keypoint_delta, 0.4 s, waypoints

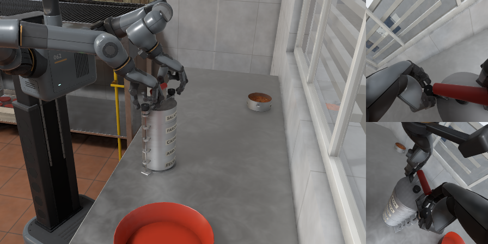R -102 499 1033, 0 100 0, 98 0 21, 31, tips 16 23 123, 26 71 125, 6 71 125, -13 40 66. L -23 499 1160, 0 100 0, -99 0 -14, 32, tips 17 -23 123, 26 -71 125, 6 -71 124, -13 -40 67. Base. Camera 764, 2 47 88, 100 -3 0

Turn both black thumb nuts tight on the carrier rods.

R500500499508501502491501498t500504500i499494500m500495500r500500500 L499500499512500501489500498t500495500i499507499m500507500r500500500 B500500500
